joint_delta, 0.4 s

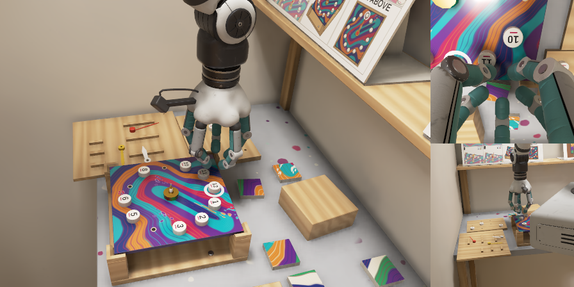R joints 41 38 107 0 35 -24, 447 -336 97, 0 0 -100, 96 -29 0, 32, tips 0 -25 146, 23 -8 146, 14 20 147, -14 19 146, -23 -8 146. Torso joints 787. Base. Camera -54 -497 510, 77 25 -59, 35 -94 5

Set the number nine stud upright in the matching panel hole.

R397594355503549491499t500500500i500500500m500500500r500500500l499500500 B500500500
